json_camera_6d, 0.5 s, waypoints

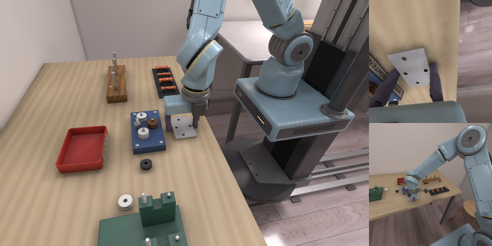R 23 2 576, -4 76 65, 97 -12 20, 62. Base. Camera 384, 4 -76 -64
{"arm": {"position": [0.023, 0.002, 0.576], "rotation": [-0.228, -0.639, 0.734, 0.973, -0.119, 0.199], "gripper": 0.062}, "base": [0.000, 0.000, 0.000]}

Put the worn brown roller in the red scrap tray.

{"arm": {"position": [0.024, -0.030, 0.548], "rotation": [-0.231, -0.638, 0.734, 0.972, -0.115, 0.205], "gripper": 0.062}, "base": [0.000, 0.000, 0.000]}
